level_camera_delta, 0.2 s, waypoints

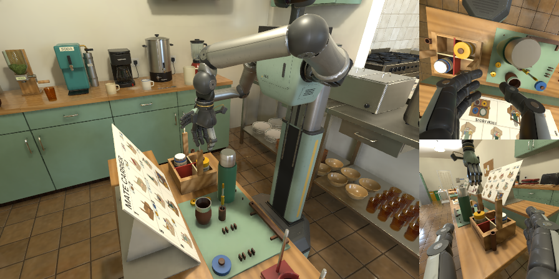R -74 494 1082, -8 3 -100, -100 1 8, 126, tips 0 -75 145, 23 74 147, 0 74 147, -23 74 147. L -16 421 736, 0 100 3, 53 2 -85, 35, tips 0 28 145, 23 -21 147, 0 -25 147, -23 -21 146. Base. Camera 682, 0 48 88, 100 0 0

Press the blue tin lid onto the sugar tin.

R500500501 L508521450499493500501t500500500i500500500m500500500r500500500 B500500500
